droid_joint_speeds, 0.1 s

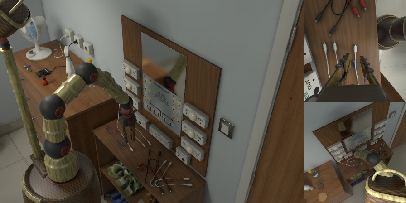R joints -13 5 56 86 -6 35 114, 511 98 78, -2 -6 -100, -99 10 1, 30. Torso joints 236. Base. Camera -300 -1181 1513, 49 63 -60, 79 -62 0

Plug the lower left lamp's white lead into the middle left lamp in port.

[0.05, 0.09, 0.07, -0.02, 0.01, -0.14, -0.02, 0.77, 0.000, 0.000, 0.000, 0.00]
